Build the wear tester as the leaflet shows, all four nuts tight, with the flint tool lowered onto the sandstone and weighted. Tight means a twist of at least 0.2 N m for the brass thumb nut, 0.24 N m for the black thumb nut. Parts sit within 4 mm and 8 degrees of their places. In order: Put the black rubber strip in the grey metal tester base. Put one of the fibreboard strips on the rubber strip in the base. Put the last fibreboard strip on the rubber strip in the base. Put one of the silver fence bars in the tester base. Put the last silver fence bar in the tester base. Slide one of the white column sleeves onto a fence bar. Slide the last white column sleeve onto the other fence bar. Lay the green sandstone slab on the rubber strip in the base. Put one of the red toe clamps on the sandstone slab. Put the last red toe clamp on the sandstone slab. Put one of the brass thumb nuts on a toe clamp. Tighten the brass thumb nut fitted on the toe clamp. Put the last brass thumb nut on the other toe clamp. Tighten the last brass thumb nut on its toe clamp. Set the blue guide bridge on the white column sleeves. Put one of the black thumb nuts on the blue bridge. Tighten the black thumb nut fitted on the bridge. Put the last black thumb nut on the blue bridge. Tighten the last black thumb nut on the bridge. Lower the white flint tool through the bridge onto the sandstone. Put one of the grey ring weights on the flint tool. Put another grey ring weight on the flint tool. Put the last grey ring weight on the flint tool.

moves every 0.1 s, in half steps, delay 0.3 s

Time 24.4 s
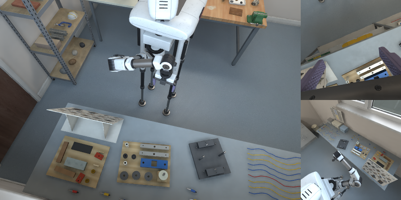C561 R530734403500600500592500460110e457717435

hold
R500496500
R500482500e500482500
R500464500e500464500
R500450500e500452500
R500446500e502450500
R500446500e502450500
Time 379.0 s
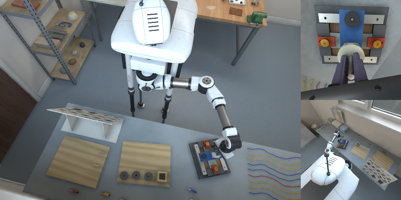C561 R612780313498600499458500591012e593724402

R500504500500500500515
R500504500500500500512
hold
hold
hold
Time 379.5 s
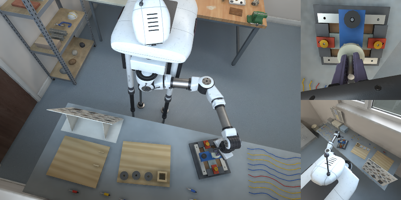C561 R612781313499600499458500591012e593724402

R500498500
R500482500
R500456500
R496430499
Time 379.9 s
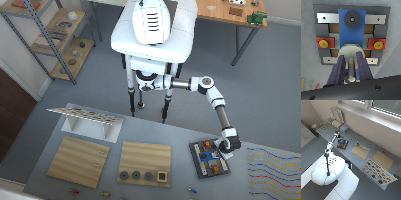C561 R612782313498600499458500591024e593725402

R488416496
R471432491
R444470484
R415508476500498500500
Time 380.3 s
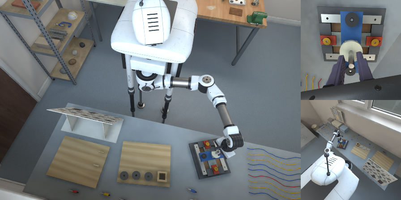C561 R611772313499600499458500591024e592721402

R392530470
R378540465500498500540
R374544465500498500540
R372544464500498500540
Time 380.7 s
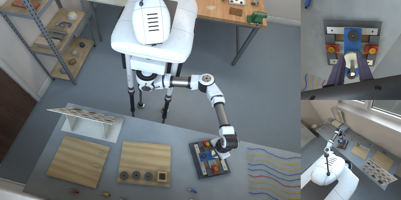C561 R598767309499600499458500591024e591716400

R372544464500498500540
R372542464500498500528
R374542465e479520432
R374542465
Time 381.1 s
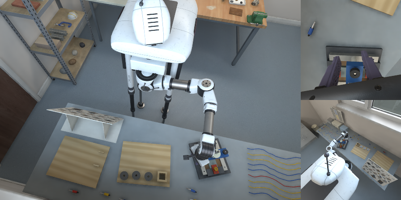C561 R572776302500600499456500590049e590718393

R374542465
R372542464500498500500
R374542465
R378540465
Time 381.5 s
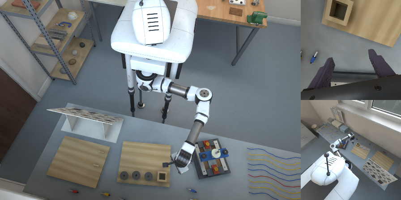C561 R545785295500600500456500590070e586721379

R388540469500498500500
R409548475
R436564483
R465566490
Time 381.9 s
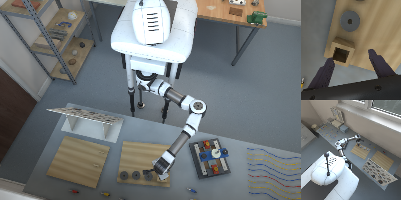C561 R520793288500600500455500589070e576725362

R487554496
R496532497
R500514500
R500502500
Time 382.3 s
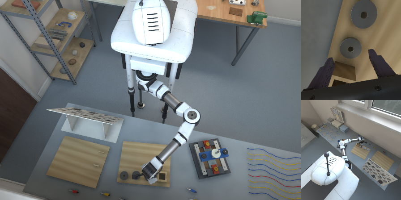C561 R508806284500600501454500589070e567731351

hold
hold
hold
R500520500500498502500
R498538500500496502500
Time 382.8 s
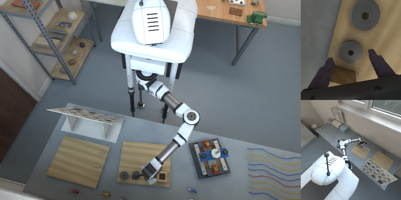C561 R508808284500600500454500589070e567733351

R498542500
R498532500
R500518500
hold
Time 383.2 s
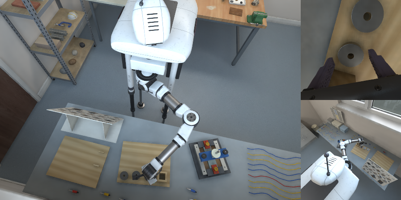C561 R507813284499600500452499588070e567735351

R500500500
R500500502500500500460
R500500500500500500460
R500500500500500500460
R500500500500500500460
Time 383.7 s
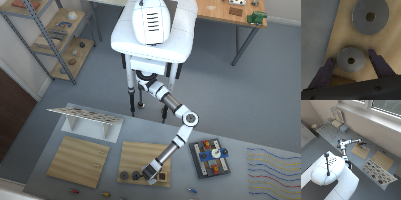C561 R507817284499600500452499588070e567738350

R500500500500500500490
R500500500500500500490
R500498500500500500490
R500486500
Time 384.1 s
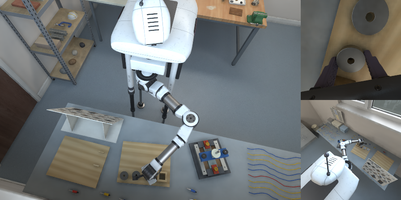C561 R507817284499600500452500588054e567737350

R500474500
R500470500
R500474500
R500484500
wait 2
